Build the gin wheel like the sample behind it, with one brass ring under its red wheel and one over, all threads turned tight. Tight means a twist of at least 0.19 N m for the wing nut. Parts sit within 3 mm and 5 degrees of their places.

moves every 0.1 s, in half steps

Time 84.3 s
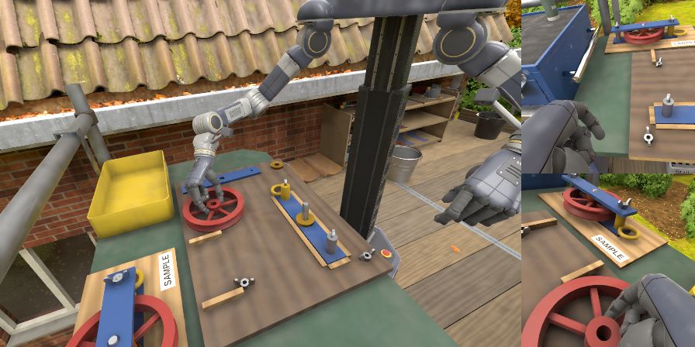C531 R460606383534591475440500420023t515520625i515573626m506544574r490540566l479540559e490566488 L580577336469591528568500574036t515488612i515418613m506456574r490460566l479461560e673557385

Rt503531490i504469489m500500497r500500497l500500498
Rt504542482i506459481
Rt504541483i506460482m500500497r500500497l501500497
R498498502t504538485i506462484m500500497r500500497
Rt503530490i504469489m500500497r500500497l501501498
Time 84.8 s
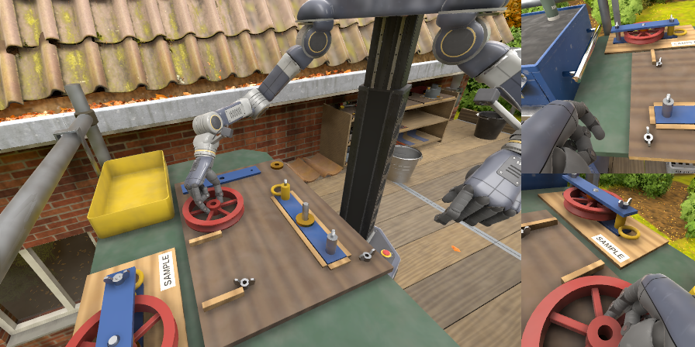C531 R460606383534591475440500420019t515523624i515571625m506544569r490540562l479540556e490566488 L580577336469591528568500574036t515488612i515418613m506456574r490460566l479461560e673557385

Rt502522494i503476493m500500497r500500497l500500498
Rt502519495i503480495m500500497r500500497l500500498
Rm500500497l500500498
Rt501519495m500500497r500501497l500501498
Rm500500497l500501498
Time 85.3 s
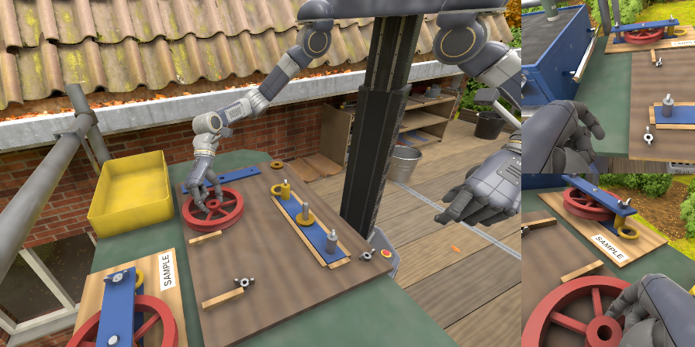C531 R460606383534591475440500420020t516522624i516571625m506544564r490540558l479541552e490566488 L580577336469591528568500574036t515488612i515418613m506456574r490460566l479461560e673557385

Rm500501498
R502496502r499501499l500501499
R502490502
R502468502498502500500
R508446499t503524493i503475492r500502499
R536438494498508500500t504528491i503471490e490490505
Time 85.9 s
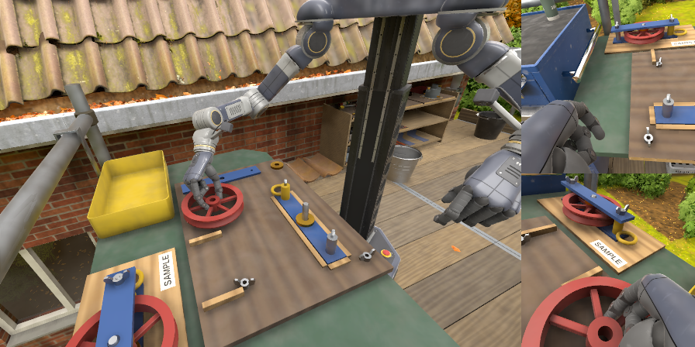C531 R460600383533591474439500421021t514522624i515571625m506545563r490542556l478542551e490566489 L580577336469591529568500574036t515488612i515418613m506456574r490460566l479461560e673557385

R567444489500516500500t505532489i505468488
R587456483500522500500t506536487i507464486
R596466479500524500500t505539484i503460482
R596472479500524500500t512539483i494460479
R596472479500524498500t516540483i504460481
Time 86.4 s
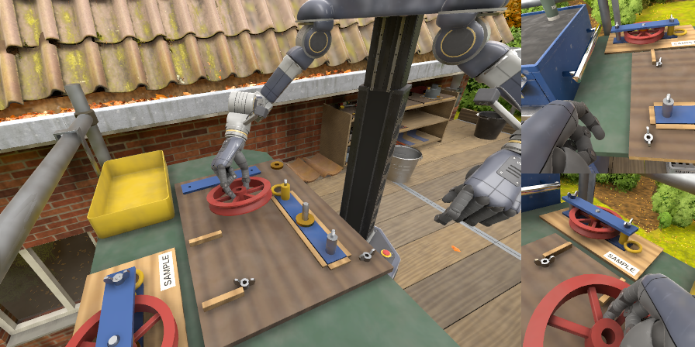C531 R480591378528591469426500432019t510523624i516570625m506545563r490543556l478542551e494570486 L580577336469591528568500574036t515488612i515418613m506456574r490460566l479461560e673557385

R597472481500524498500i506461481e515508454
R597472481500524500500e512502446
R596472479500522500500e515496436
R596474479500522500500t502541482e518492428
R593480482500524500500e522490425
